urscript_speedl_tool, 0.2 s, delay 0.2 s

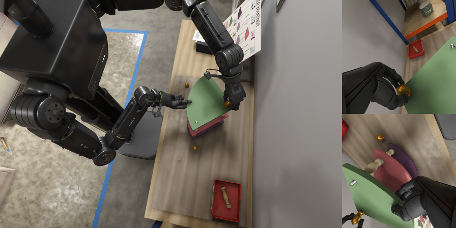R 21 705 304, 100 -3 8, 3 100 8, 7, tips 13 31 103, 20 50 105, 5 52 105, -9 36 47, -18 35 43. L 177 673 281, 0 100 2, -39 -2 92, 20, tips 15 -23 104, 20 -56 106, 5 -56 104, -9 -36 47, -18 -35 43. Base. Camera 941, -8 94 34, 100 8 0

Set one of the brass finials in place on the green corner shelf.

speedl(in_tool([0.001, 0.001, 0.001, 0.00, 0.00, 0.00]), a=5) # right
rq_move(255) # right
set_thumb([0.000, 0.000, 0.000]) # right
set_index([0.000, 0.000, 0.000]) # right
set_middle([0.000, 0.000, 0.000]) # right
set_ring([0.000, 0.000, 0.000]) # right
set_little([0.000, 0.000, 0.000]) # right
speedl(in_tool([-0.002, 0.001, 0.001, -0.04, 0.01, -1.18]), a=5) # left
rq_move(239) # left
set_thumb([0.005, 0.045, 0.014]) # left
set_index([0.005, -0.023, 0.007]) # left
set_middle([0.000, -0.012, 0.005]) # left
set_ring([0.000, 0.000, 0.000]) # left
set_little([0.000, 0.000, 0.000]) # left
set_base([0.000, 0.000, 0.00])
